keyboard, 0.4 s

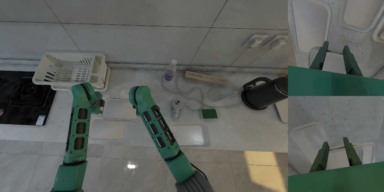R -10 692 173, 2 100 -1, -5 -1 -100, 41. L -260 689 186, -3 100 0, 5 0 100, 42. Base. Camera 1637, 0 93 36, 100 0 0

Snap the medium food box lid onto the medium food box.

R> d58 f8 w69 L> d57 f8 w68 x1
